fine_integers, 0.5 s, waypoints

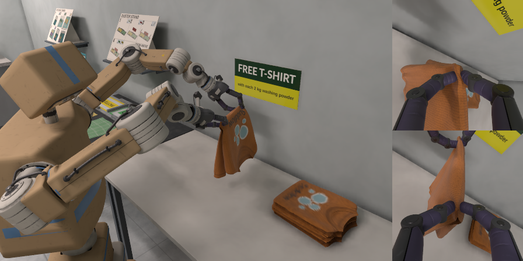R 548 115 1117, 71 46 -53, 69 -59 41, 3, tips 0 -10 144, 0 9 144. L 655 243 1119, 75 -7 -65, 55 -47 69, 1, tips 0 10 145, 0 -7 144. Base. Camera 322 -848 1579, 12 89 -44, 99 -16 -5
54788,11456,111712,-23266,-13986,-15093,269,0,-1030,14433,0,899,14387,65480,24264,111918,21517,12440,9283,83,0,1027,14457,0,-716,14355,0,0,0

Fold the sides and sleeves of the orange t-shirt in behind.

60288,11539,112974,-22741,-14814,-16058,0,0,1370,13034,0,-2384,12288,70732,24586,113167,19724,12076,9507,0,0,-1378,13103,0,2456,12283,-17,11,-6
